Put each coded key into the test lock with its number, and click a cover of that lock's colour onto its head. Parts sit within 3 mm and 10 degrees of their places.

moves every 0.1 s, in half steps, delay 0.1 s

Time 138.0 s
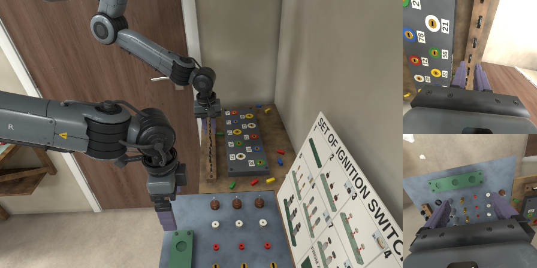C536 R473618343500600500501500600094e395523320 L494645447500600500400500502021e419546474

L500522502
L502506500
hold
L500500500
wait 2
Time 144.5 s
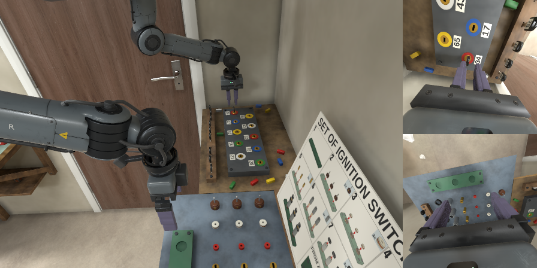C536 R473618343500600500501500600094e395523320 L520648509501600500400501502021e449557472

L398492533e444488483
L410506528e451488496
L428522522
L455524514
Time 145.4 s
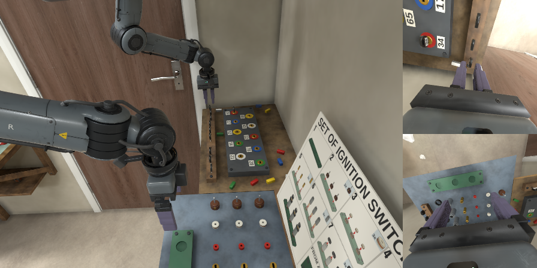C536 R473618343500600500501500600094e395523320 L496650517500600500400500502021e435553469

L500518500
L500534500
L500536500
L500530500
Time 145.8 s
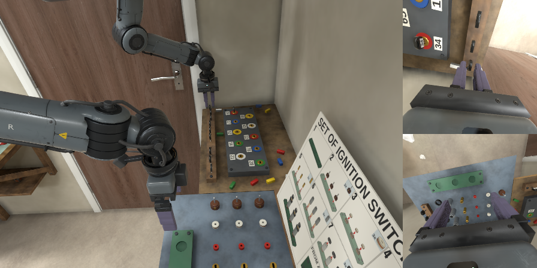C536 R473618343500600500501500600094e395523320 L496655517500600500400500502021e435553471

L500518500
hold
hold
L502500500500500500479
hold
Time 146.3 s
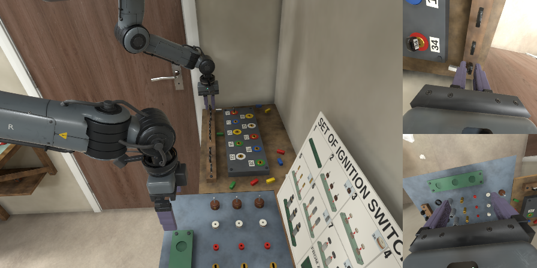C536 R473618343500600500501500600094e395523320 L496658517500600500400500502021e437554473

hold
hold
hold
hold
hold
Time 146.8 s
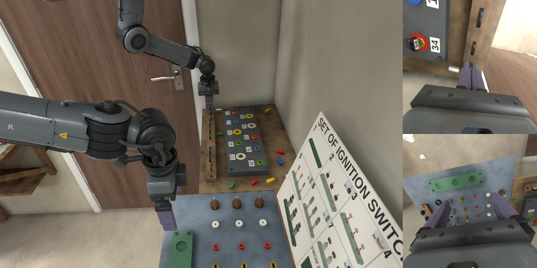C536 R473618343500600500501500600094e395523320 L496658517500600500400500502006e437554473

hold
L500466500
L502434496
L506426481
L513434461
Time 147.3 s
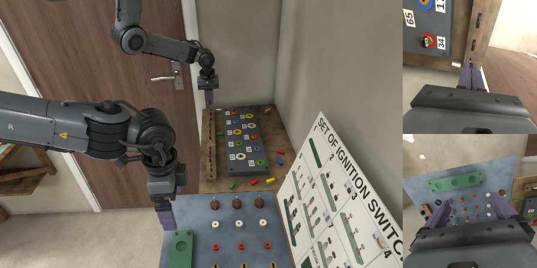C536 R473618343500600500501500600094e395523320 L496648516501600500400501502006e435553469

L524460434
L533486413
L536498405e478492496
L536500405e481492508
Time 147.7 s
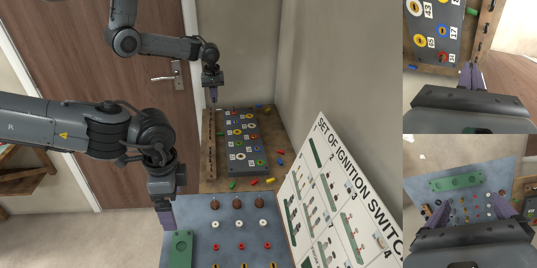C536 R473618343500600500501500600094e395523320 L502641500500600500400500502006e432553460

L538500406
L540500404
L538500402
L536500405
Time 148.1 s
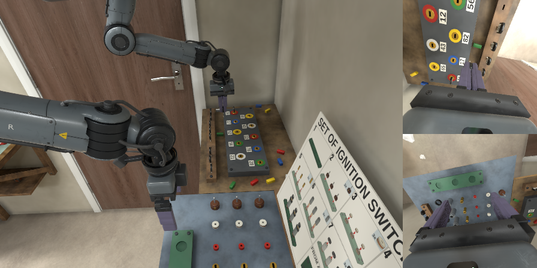C536 R473618343500600500501500600094e395523320 L511641479500600500400500502006e429551463

L536500407
L538502406
L536510410
L531522421
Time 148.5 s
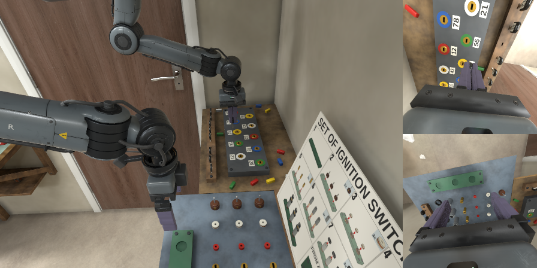C536 R473618343500600500501500600094e395523320 L519642458500600500400500502006e434553467

L518538454e538510503
L507544485e526506502
L502528500
hold
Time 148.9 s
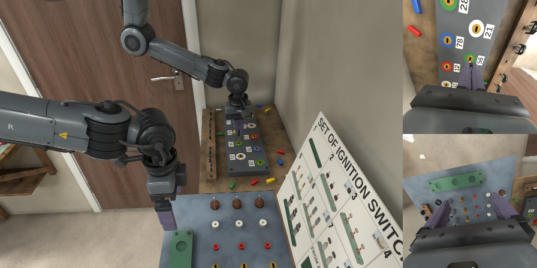C536 R473618343500600500501500600094e395523320 L522650450500600500400500502006e443556469

L500500500
hold
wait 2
L498508500
L498518500
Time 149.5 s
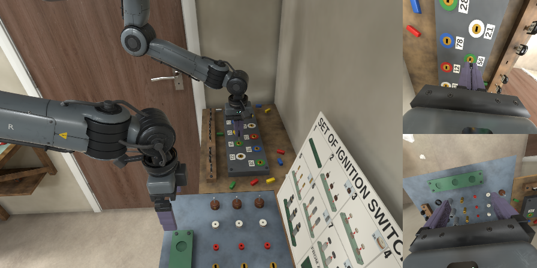C536 R473618343500600500501500600094e395523320 L522650449500600500400500502006e443556468

L500524500
L502526500
L500526500
L498524498
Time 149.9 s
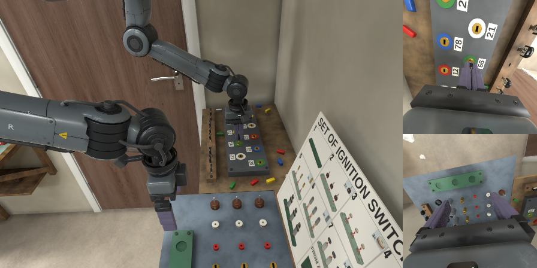C536 R473618343500600500501500600094e395523320 L522655450500600500400500502006e445556468

L500514500
L500504500
hold
hold
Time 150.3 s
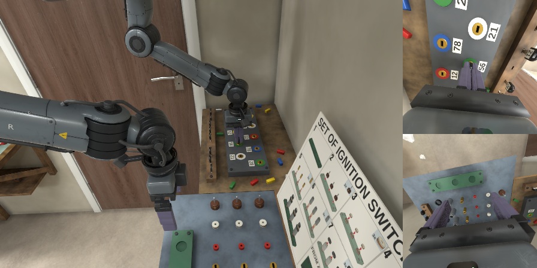C536 R473618343500600500501500600094e395523320 L522658449500600500400500502006e446556467

L500502500500500500515
hold
hold
hold
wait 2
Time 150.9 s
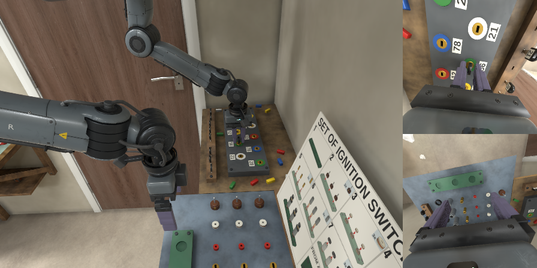C536 R473618343500600500501500600094e395523320 L522658449500600500400500502021e447557467

L500480500
L498446500
L477438508
L442454521
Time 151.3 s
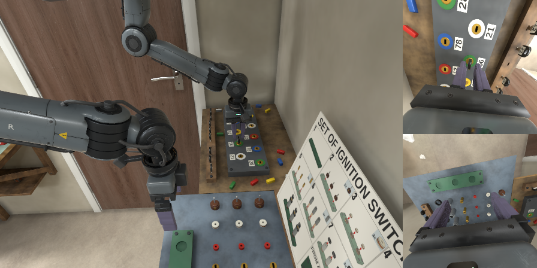C536 R473618343500600500501500600094e395523320 L522651450501600500400501502021e444556468

L412476532e416470523
L399492537
L409506534
L428522524
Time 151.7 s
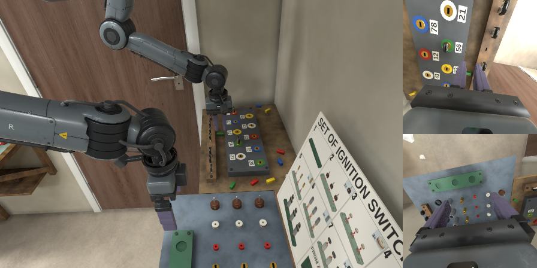C536 R473618343500600500501500600094e395523320 L502646456500600500400500502021e426550472

L457524514
L482512506
L496502502
hold
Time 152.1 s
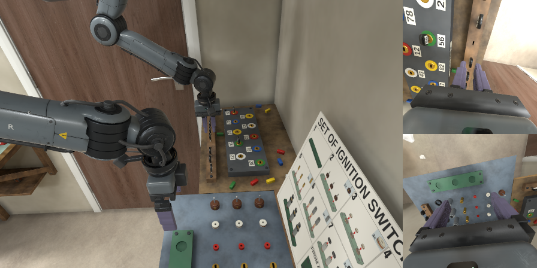C536 R473618343500600500501500600094e395523320 L494650459500600500400500502021e419546472

hold
hold
L502518500
L502534500
L500536498
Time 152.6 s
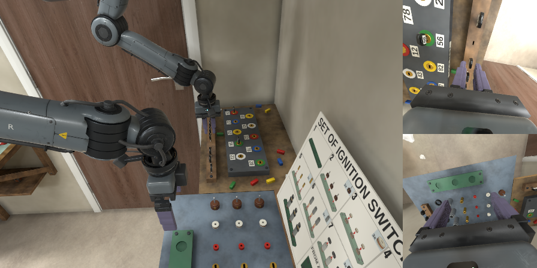C536 R473618343500600500501500600094e395523320 L495652459500600500400500502021e420546472

L500532500e516508505
L500518500
L500504500
hold
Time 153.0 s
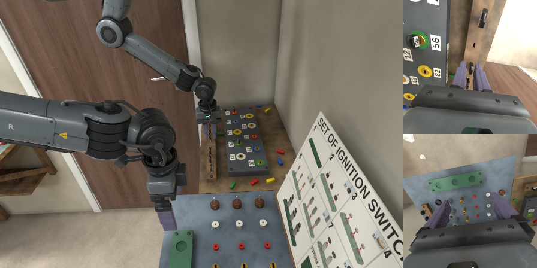C536 R473618343500600500501500600094e395523320 L495658459500600500400500502021e423548473

L500500500500500500479
hold
hold
hold
hold
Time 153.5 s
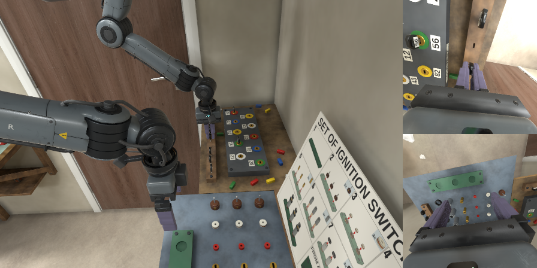C536 R473618343500600500501500600094e395523320 L495658459500600500400500502007e423548473

hold
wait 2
L502470498
L505444493
L530452475
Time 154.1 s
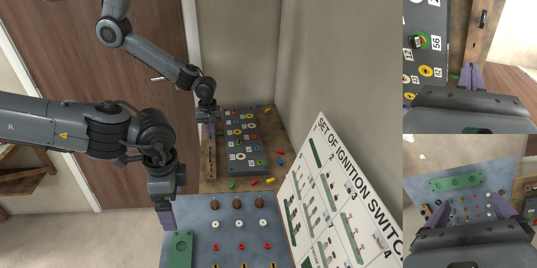C536 R473618343500600500501500600094e395523320 L495655459500600500400500502006e422547473

L554472451
L569486438
L569496438
L569500438
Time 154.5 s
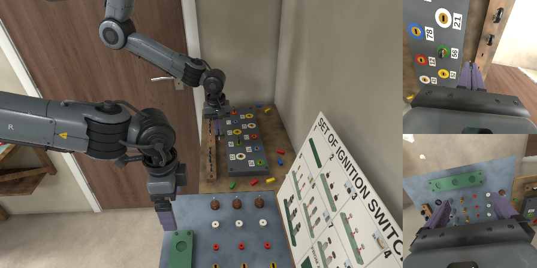C536 R473618343500600500501500600094e395523320 L505648450500600500400500502006e428550471

L571500436
L571500436e574522479
L571498438e576518477
L571498438
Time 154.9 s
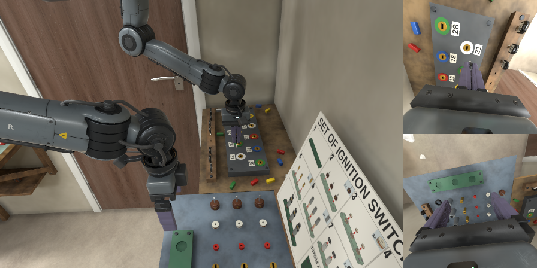C536 R473618343500600500501500600094e395523319 L523648434500600500400500502006e448557466

L567500438
L558508447
L543512460
L522508478
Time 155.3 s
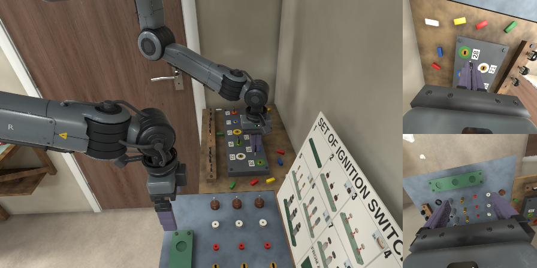C536 R473618343500600500501500600094e395523319 L535649423500600500400500502006e461558459

hold
L500500502
hold
hold
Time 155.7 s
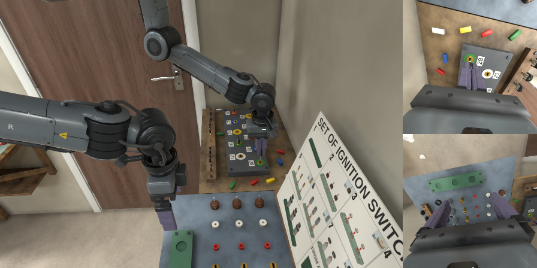C536 R473618343500600500501500600094e395523320 L538650420500600500400500502006e464558457

hold
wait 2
L498510500
L498518500
L500522498
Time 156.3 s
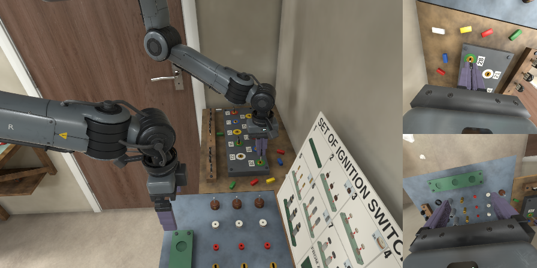C536 R473618343500600500501500600094e395523320 L538650420500600500400500502006e464558456

L500526500
L500526500
L500524500
L500514498
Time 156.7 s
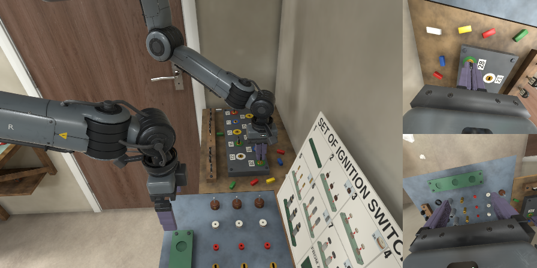C536 R473618343500600500501500600094e395523320 L538656420500600500400500502006e467558455

hold
hold
L498500500500500500515
hold
hold
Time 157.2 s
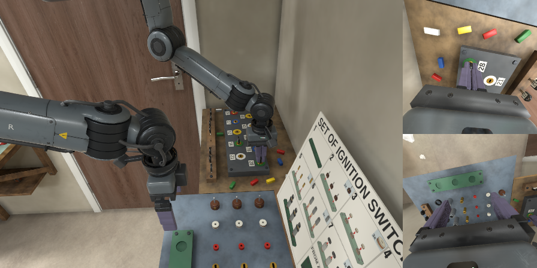C536 R473618343500600500501500600094e395523320 L538658420500600500400500502006e467558454

hold
L502496500
L502470500
L496446500
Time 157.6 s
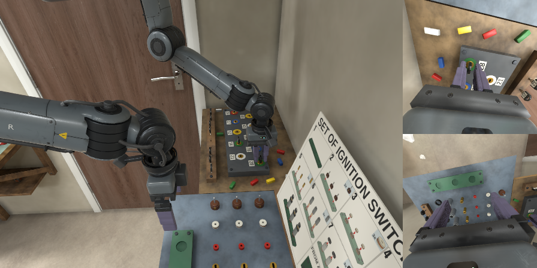C536 R473618343500600500501500600094e395523320 L538657420500600500400500502021e467558454

L468446497
L437460491
L417480487e439498537
L408494486
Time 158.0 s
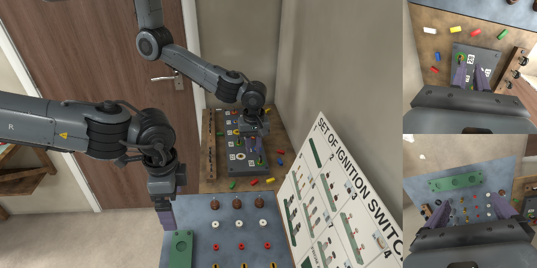C536 R473618343500600500501500600094e395524320 L529646418500600500400500502021e457558459

L404500486
L404502486
L406502486
L411502488
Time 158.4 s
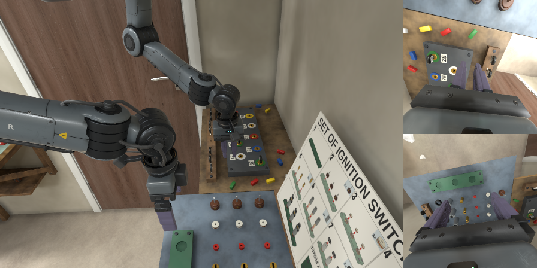C536 R473618343500600500501500600094e395524320 L508646415500600500400500502021e445556467

L427514488e474490520
L451526492
L476520496
hold
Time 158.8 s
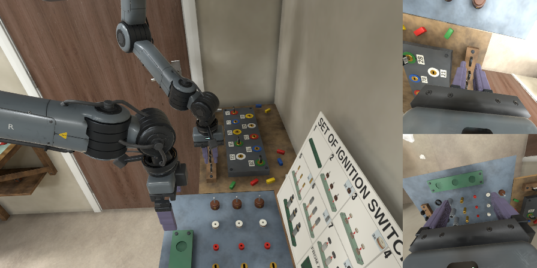C536 R473618343500600500501500600094e395523320 L494649413500600500400500502021e438554471

hold
hold
L502516500
L500534500
